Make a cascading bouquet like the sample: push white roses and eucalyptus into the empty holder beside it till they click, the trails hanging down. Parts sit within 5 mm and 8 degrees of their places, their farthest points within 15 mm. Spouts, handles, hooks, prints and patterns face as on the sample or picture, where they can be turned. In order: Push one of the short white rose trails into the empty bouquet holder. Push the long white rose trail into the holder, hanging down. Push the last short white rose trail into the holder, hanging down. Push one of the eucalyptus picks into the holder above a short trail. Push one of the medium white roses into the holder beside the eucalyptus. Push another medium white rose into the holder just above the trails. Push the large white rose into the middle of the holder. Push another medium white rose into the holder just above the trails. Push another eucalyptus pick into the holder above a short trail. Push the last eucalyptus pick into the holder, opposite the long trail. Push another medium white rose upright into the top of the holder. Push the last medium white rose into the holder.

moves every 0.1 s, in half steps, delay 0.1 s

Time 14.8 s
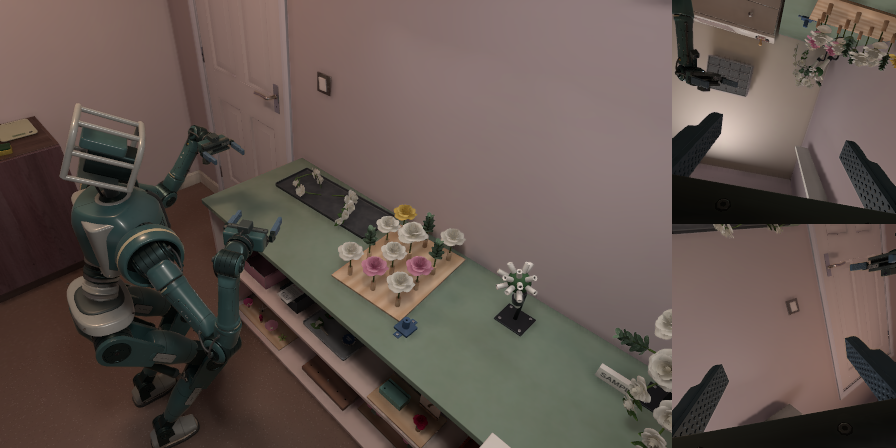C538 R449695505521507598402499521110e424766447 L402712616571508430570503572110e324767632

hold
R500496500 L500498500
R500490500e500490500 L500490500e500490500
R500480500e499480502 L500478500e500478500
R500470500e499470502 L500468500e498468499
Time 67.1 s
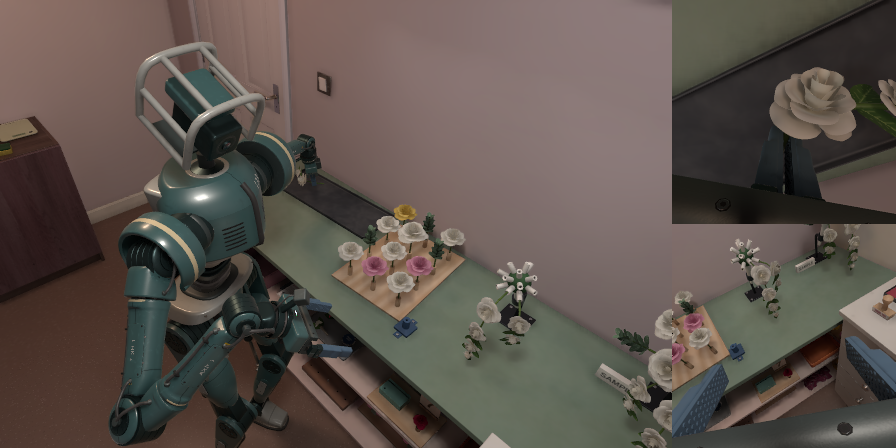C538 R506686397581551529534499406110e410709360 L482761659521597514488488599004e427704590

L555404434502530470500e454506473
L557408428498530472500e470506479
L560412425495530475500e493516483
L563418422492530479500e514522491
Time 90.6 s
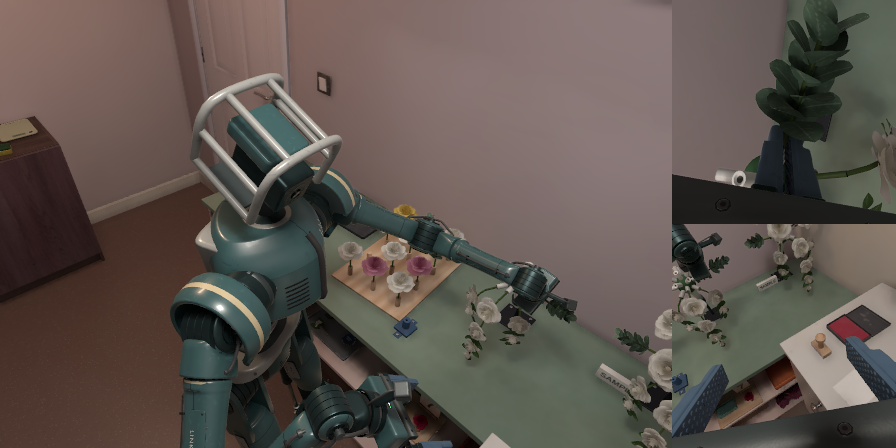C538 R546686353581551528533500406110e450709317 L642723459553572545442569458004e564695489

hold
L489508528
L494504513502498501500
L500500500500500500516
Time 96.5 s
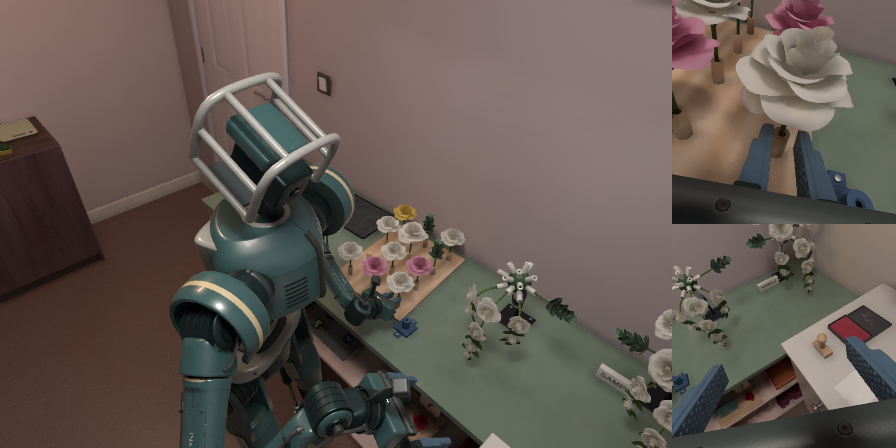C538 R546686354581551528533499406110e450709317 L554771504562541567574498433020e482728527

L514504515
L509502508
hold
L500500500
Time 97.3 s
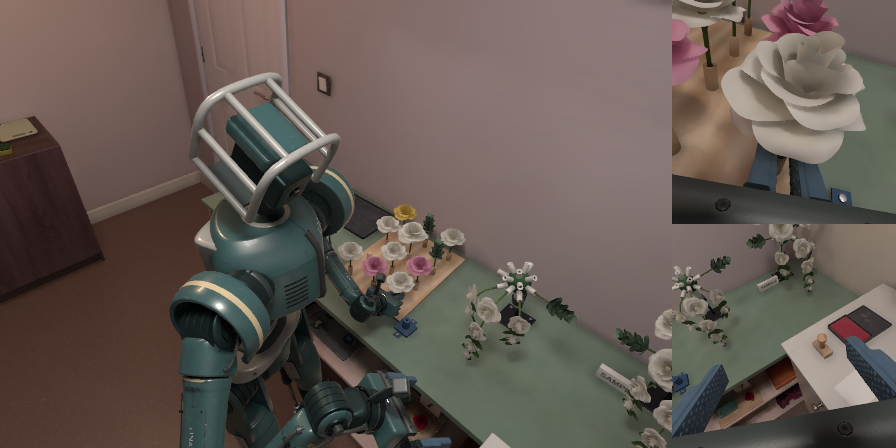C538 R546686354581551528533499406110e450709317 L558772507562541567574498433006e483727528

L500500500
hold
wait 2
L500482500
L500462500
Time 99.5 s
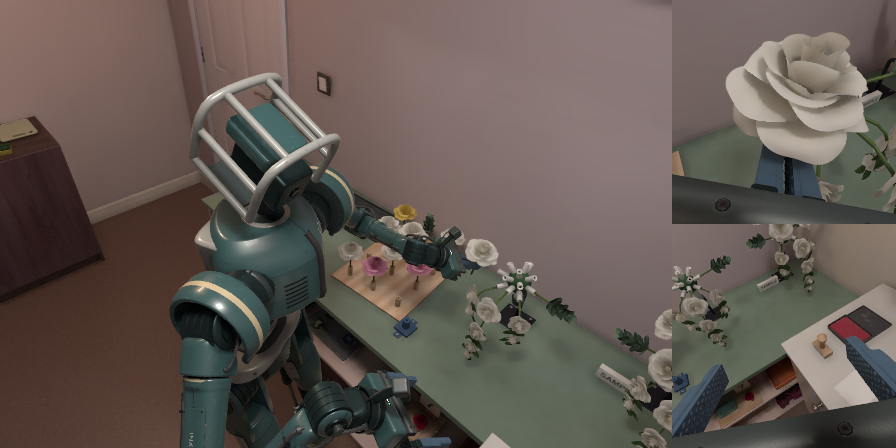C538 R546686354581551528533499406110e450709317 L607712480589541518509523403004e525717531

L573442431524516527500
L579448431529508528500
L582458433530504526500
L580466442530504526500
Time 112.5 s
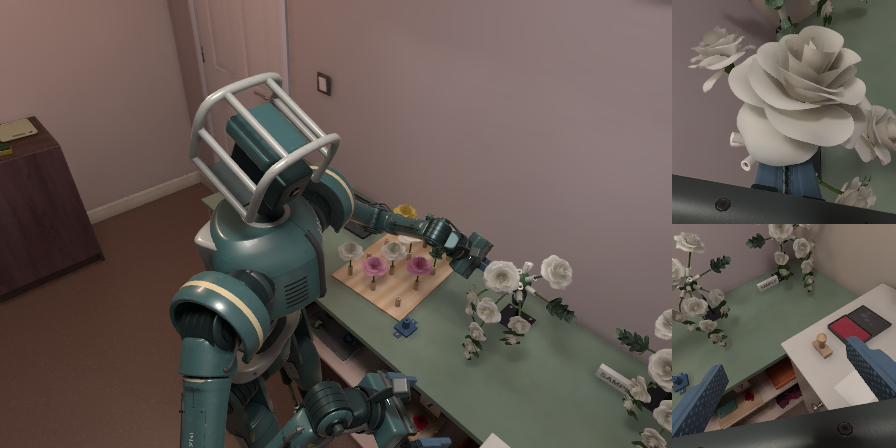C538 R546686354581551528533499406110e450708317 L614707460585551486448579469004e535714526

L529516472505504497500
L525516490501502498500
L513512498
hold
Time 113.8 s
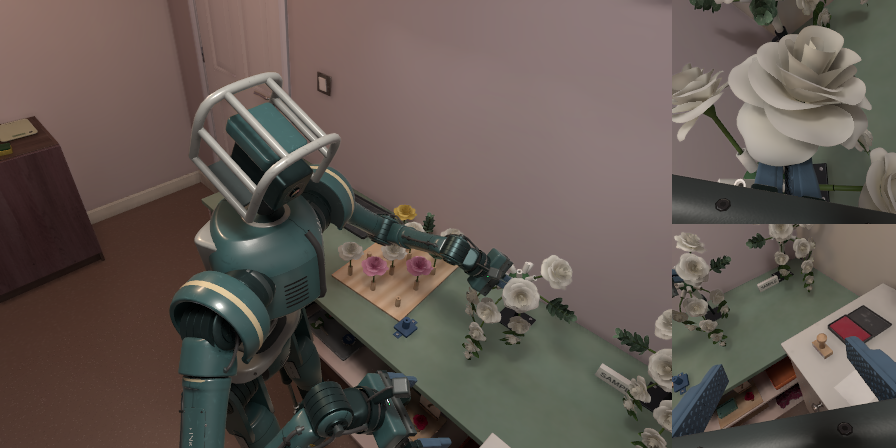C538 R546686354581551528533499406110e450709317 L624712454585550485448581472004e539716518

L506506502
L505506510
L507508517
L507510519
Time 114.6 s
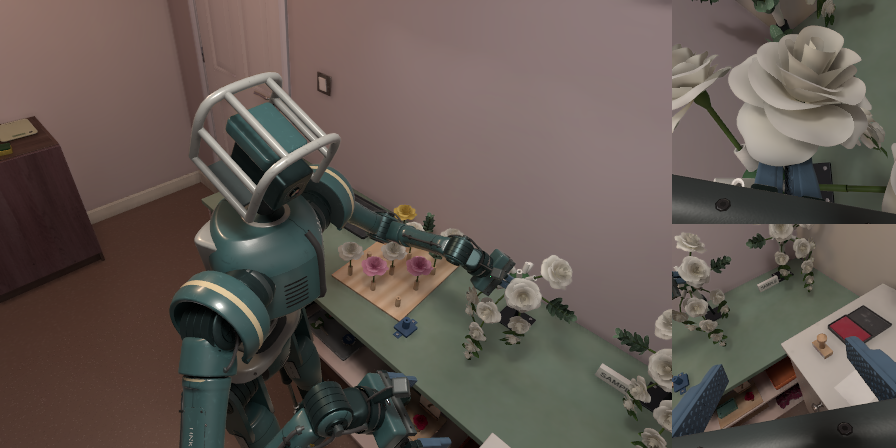C538 R546686354581551528533499406110e450709317 L627716458586550485448581472004e538715522

L508512521
L510516525
L512518526
hold
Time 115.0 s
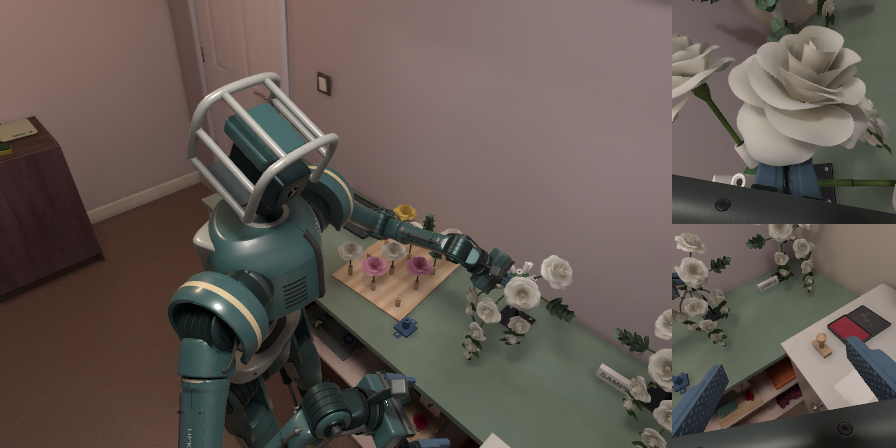C538 R545686353581551528533499406110e450708317 L628716460586549483448581472004e537714524

hold
L506508511502498501500
L501500498500500500516
L500500497
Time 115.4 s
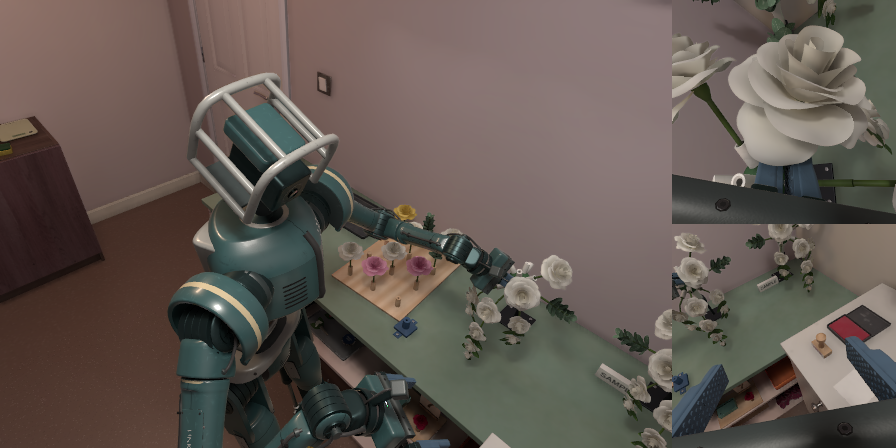C538 R545686353581551528533499406110e450709317 L628716460586549483449581472005e536715524

L498498496
hold
hold
hold
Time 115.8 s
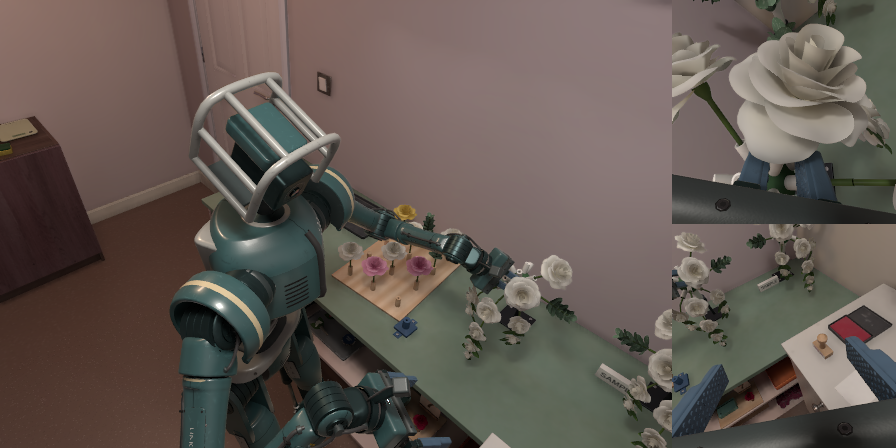C538 R546686354581551528534499406110e450709317 L628716460586549483449581471020e537715524

hold
hold
hold
L483490504
L466480505
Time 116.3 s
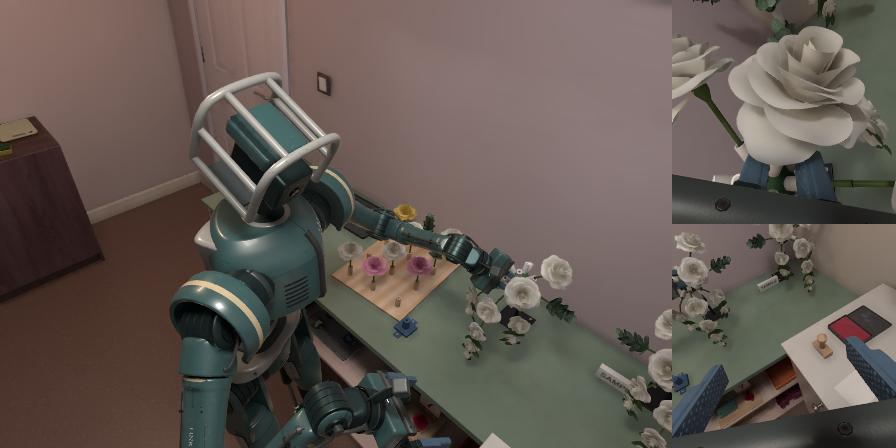C538 R546686354581551528533499406110e450709317 L626716460586549483449581471020e536714524

L460476510
L460480513499500502500
L465486522496500505500
L473492537492498506500
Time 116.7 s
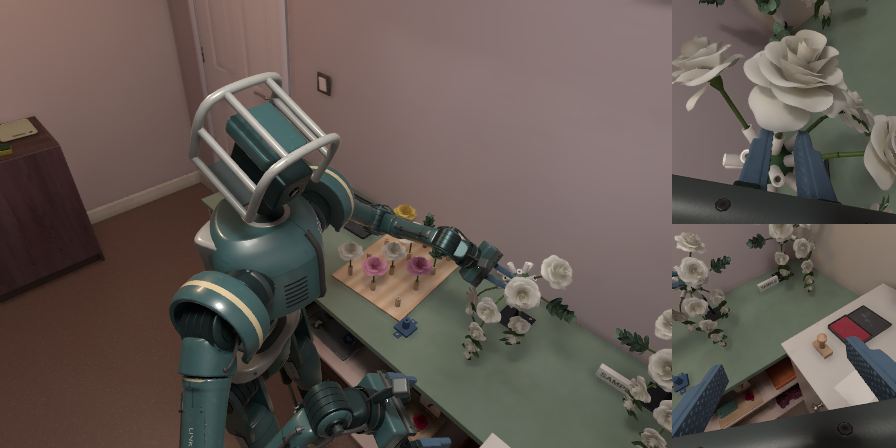C538 R546686354581551528533499406110e450709317 L618711463585549482448580470020e533712530

L469502569484496510500
L462508595477496514500e424460585
L462510605474496515500e405464579
L463514603474494515500e397482554
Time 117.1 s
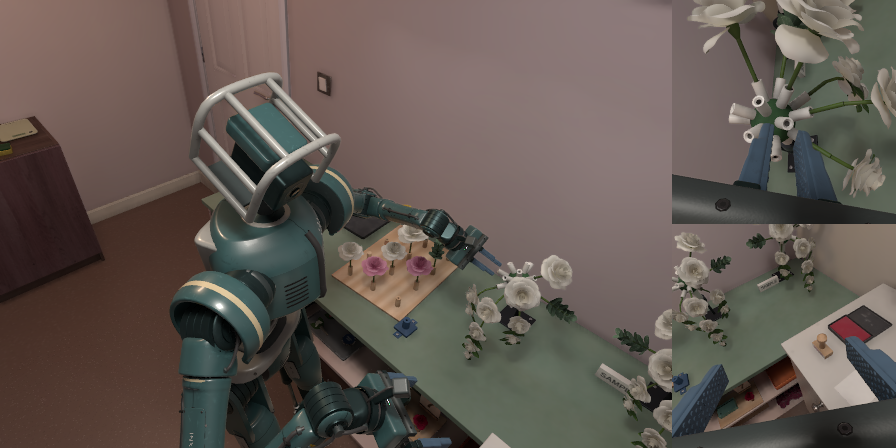C538 R546686354581551529534499406110e450709317 L611712477581554478442571460020e523707541

L462518605474492512500e389502530
L456522611472490510500e380514512
L448526614474490509500e378516500
L444528610476488506500
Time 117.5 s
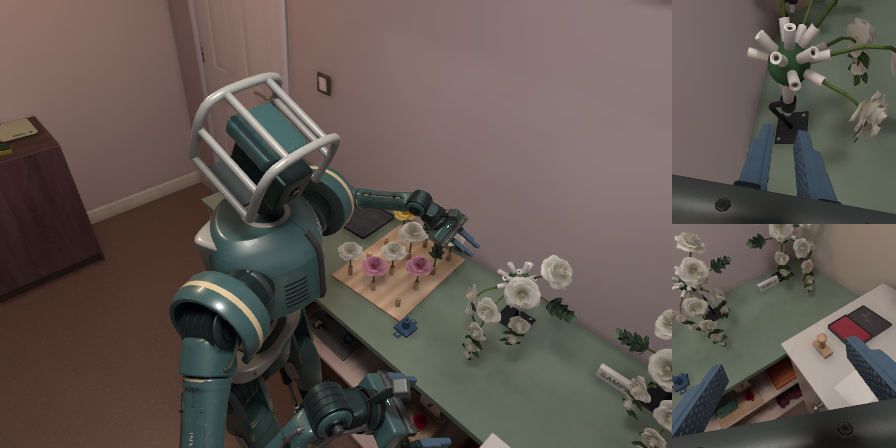C538 R546686354581551528534499406110e450709317 L603715499578555471439556444020e500706549

L438530605477486502500
L433530601479486500500
L429532597481486497500
L427534593483486496500
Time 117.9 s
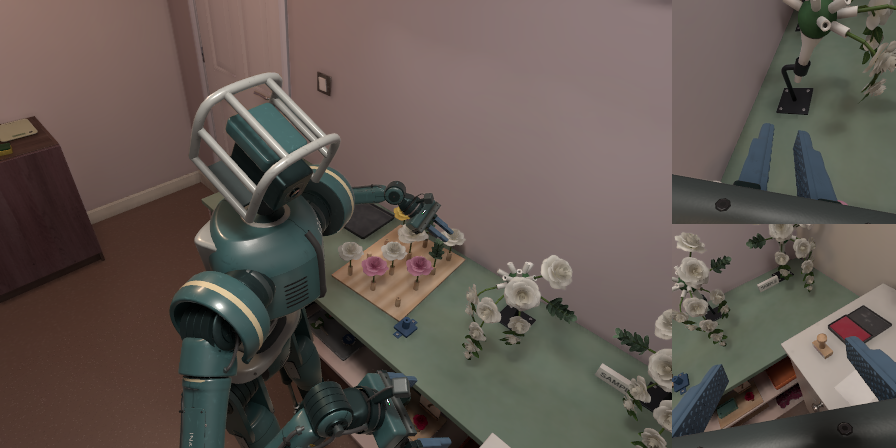C538 R546686354581551528534499406110e450709317 L587722524580551469445545429020e469708544

L422536589484486494500e422532432
L421538588486488495500e440542423
L422542583487490494500
L422544583490492494500
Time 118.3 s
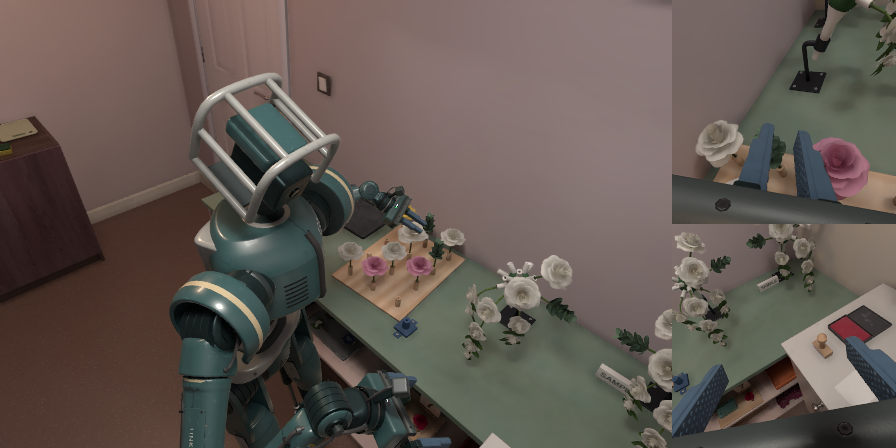C538 R546686354581551528533499406110e450709317 L571730543585544472454538420020e455714530

L423550582490496494500
L427556580490498496500
L439570576486500501500
L452582570479502506500
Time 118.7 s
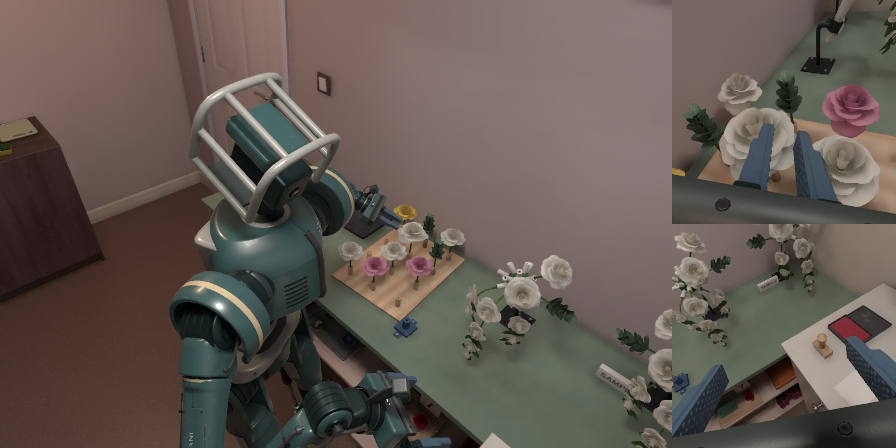C538 R546686354581551528533499406110e450709317 L556742561587540470456532416020e454717525

L480592557470502511500
L504600541461502514500
L528586519467502514500
L541566499477500512500
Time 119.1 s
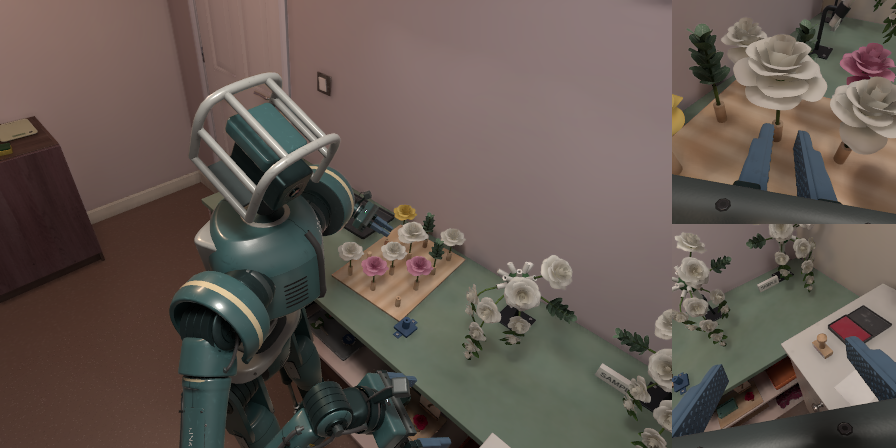C538 R546686354581551528533499406110e450709317 L554759570584538460453510412020e465719531

L539540489488500508500
L529522488
L517510493
hold
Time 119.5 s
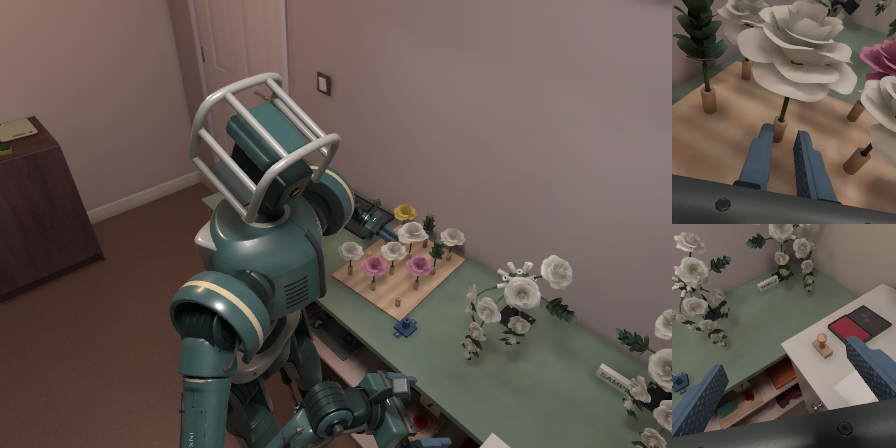C538 R546686354581551528533499406110e450709317 L562767569582538457453501412020e476721534

hold
hold
L510502495
L522506490e507502501
L534508485e513504501
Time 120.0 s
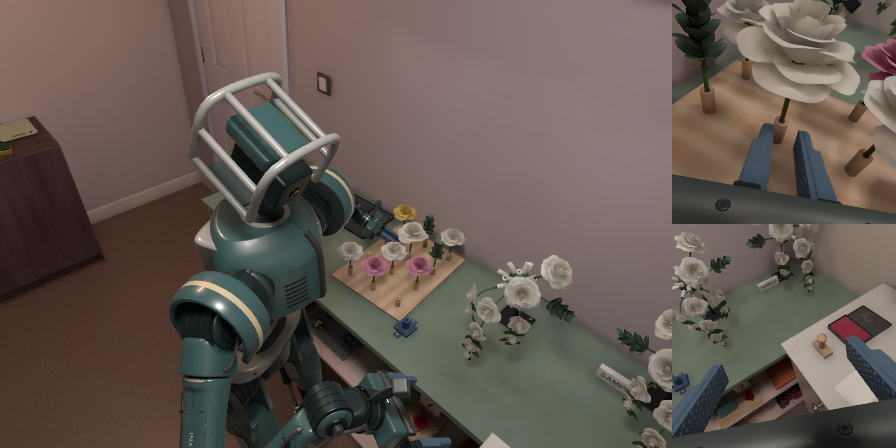C538 R546686354581551528533499406110e450709317 L563768568582538457453501412020e477721534

L538510480e518506497
L537510482500498500500
L533508484
L525506487
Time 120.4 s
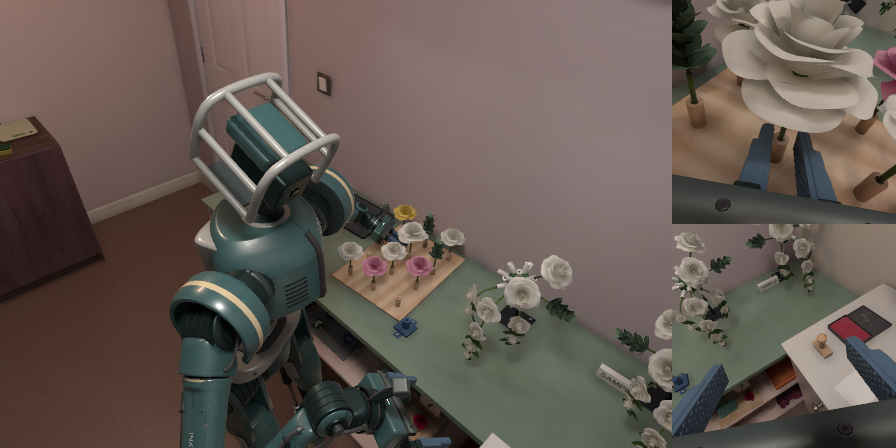C538 R546686354581551528533499406110e450709317 L571770564582538458454501411020e481723533

L518504489
L510502495
hold
hold
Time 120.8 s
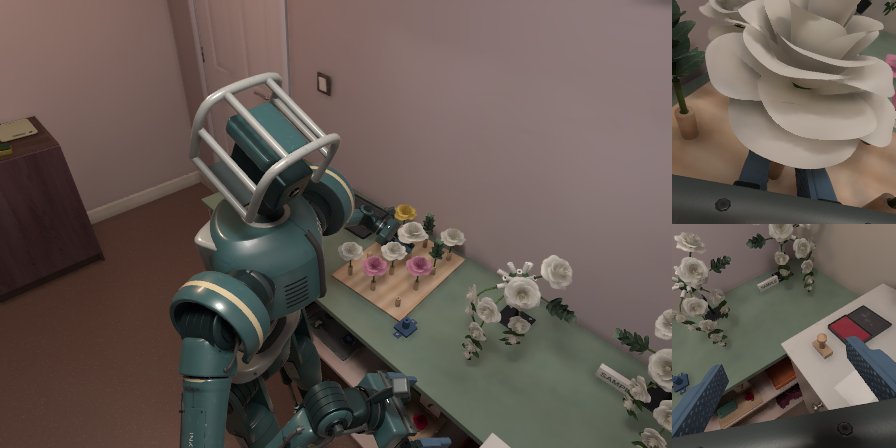C538 R546686354581551528533499406110e450709317 L575770562582538458454501411020e482723533

L500500500500500500480
hold
hold
hold
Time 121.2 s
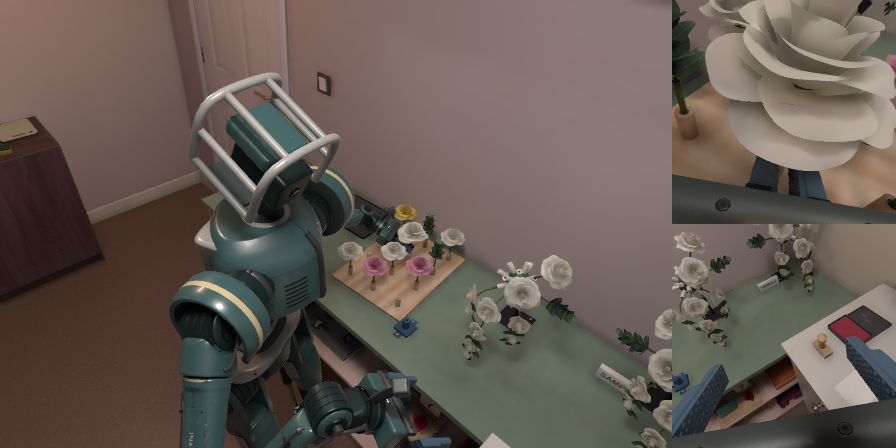C538 R546686354581551528533499406110e450709317 L575770562582538458454501411006e482723533

hold
hold
L499482502
L499462502
L500446500
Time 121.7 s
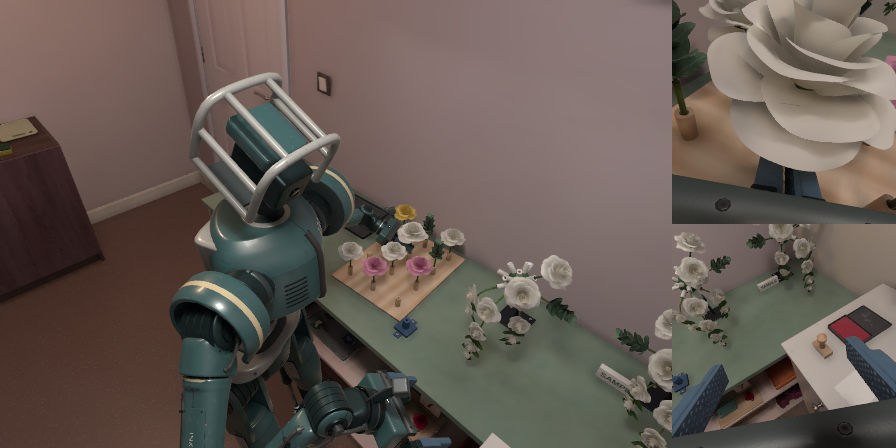C538 R546686354581551528533499406110e450709317 L574768562582538458454501411004e480723533

L500440500
L502434494
L505428486
L513418461502502501500e462478510
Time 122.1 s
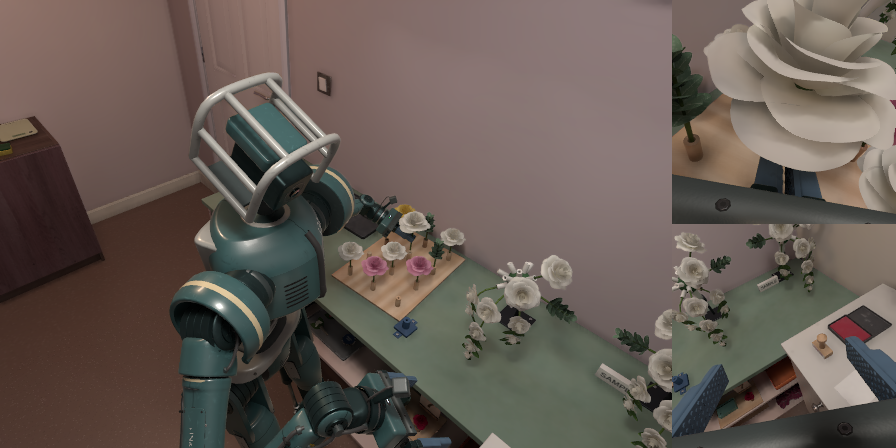C538 R546686354581551528533499406110e450709317 L575754561582538458454501411004e474720535

L523412438e461476511
L529412422502502501500
L532418414502502501500
L538422411502502501500
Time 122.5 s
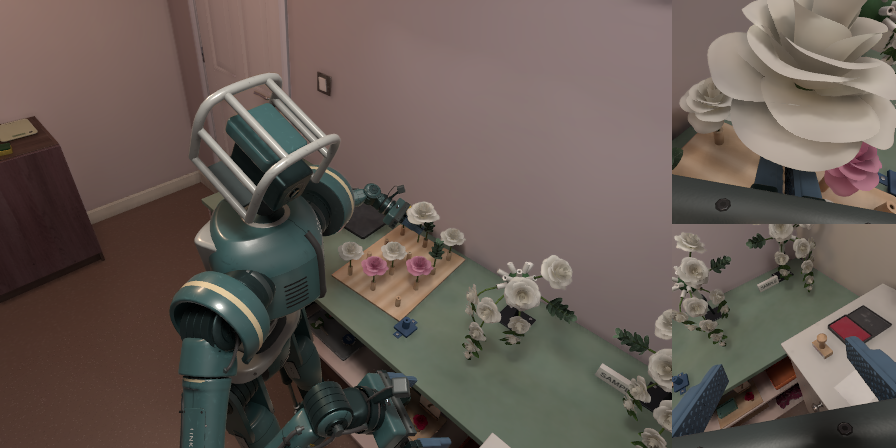C538 R546686354581551528533499406110e450709317 L579739549581540457453502412004e468716537

L539428409502502501500
L542430406502504501500
L542436404
L542438404504502501500
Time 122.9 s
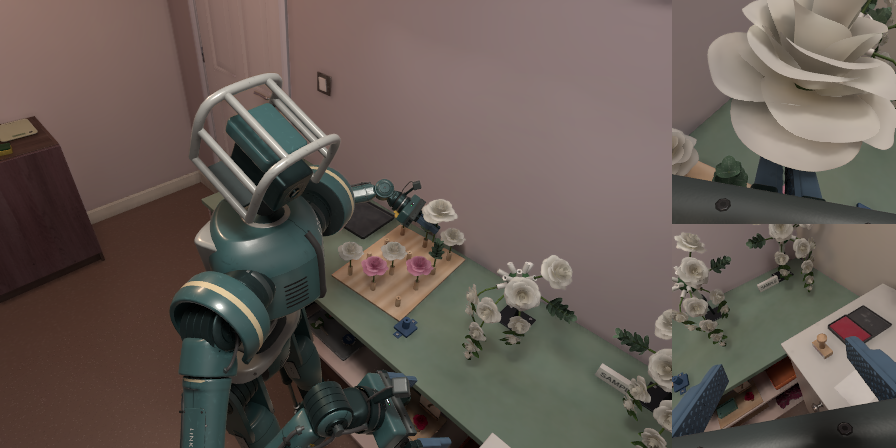C538 R546686354581551528533499406110e450709317 L588721527580542456451503413004e471709544

L537438402507502504500
L536438401510502504500
L536440401511502499500
L540444399514502491500
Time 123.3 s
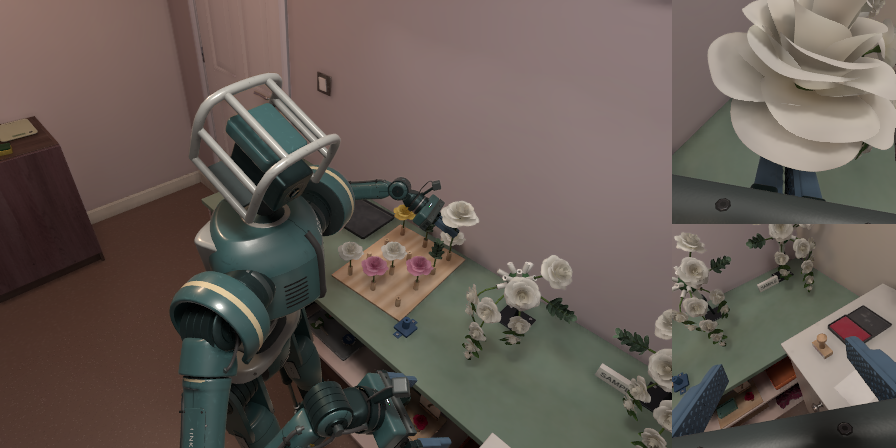C538 R546686354581551528533499406110e450709317 L594710508578545457450506414004e481704550

L546450399519504482500
L555458397519506469500
L563470401517506462500
L568486413514508462500e585526463
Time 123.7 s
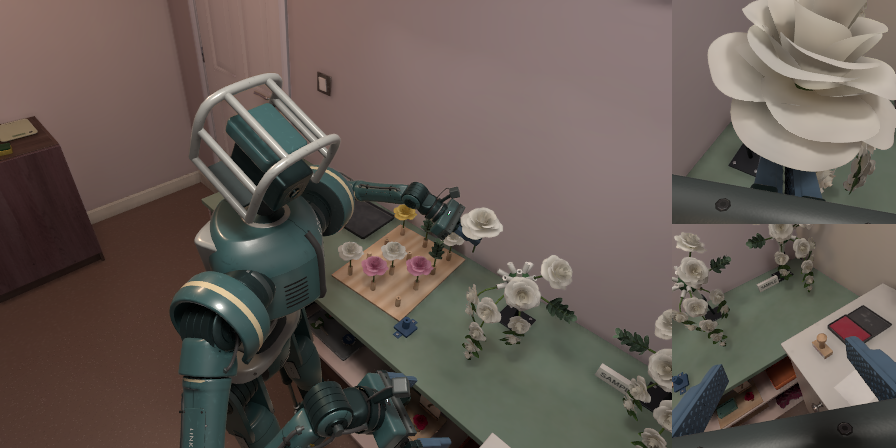C538 R546686354581551528533499406110e450709317 L604700486583539460449523417004e502702552

L566498433512506471500e569534457
L552508458506504484500e550526464
L537512479e530514478
L519510493e512506489
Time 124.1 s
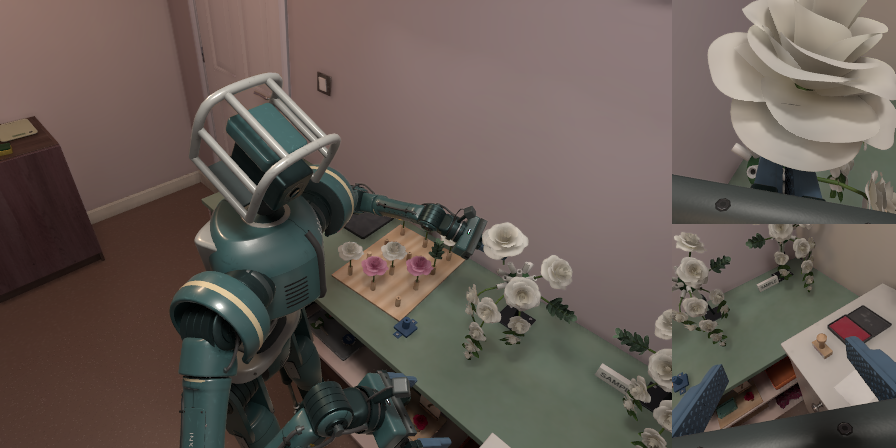C538 R546686354581551528533499406110e450709317 L617698471588524460453540422004e518707545

L506504500500500500500e503502497
Le500502500
L500500500
hold
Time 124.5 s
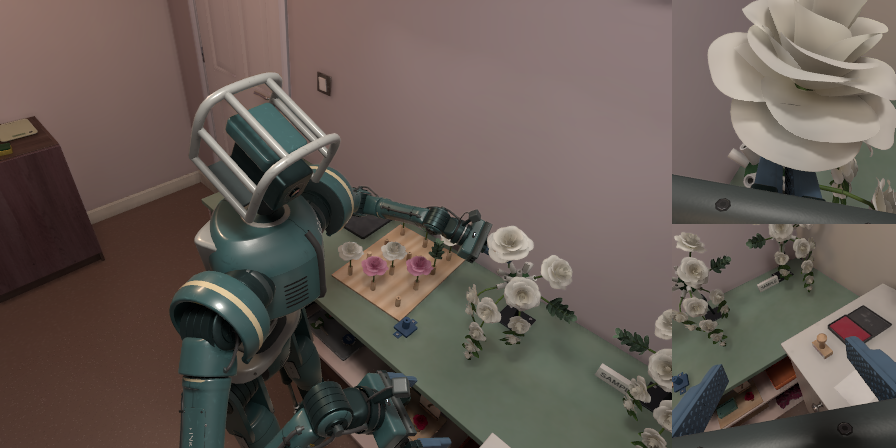C538 R546686354581551528533499406110e450709317 L619699471588524459453541422004e519707543

L501500498
L511498494
L520496489
L523498486
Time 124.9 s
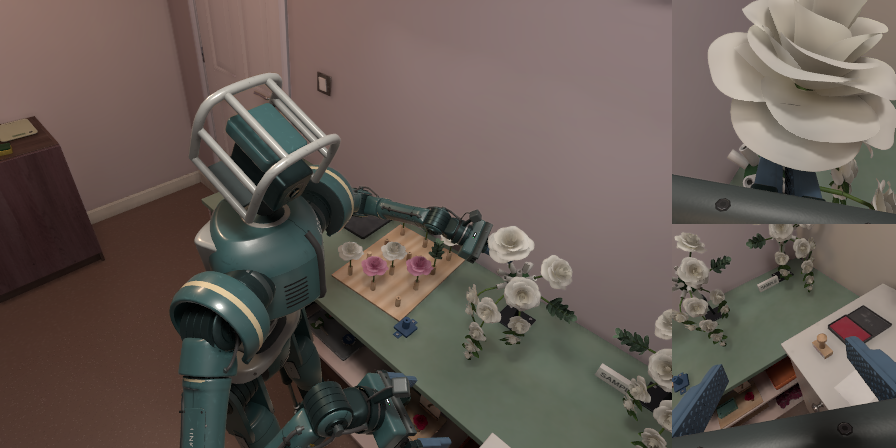C538 R546686354581551528533499406110e450709317 L620699470588524459453541422004e521708543

L523500486
L516500490
L510502495
L506508500
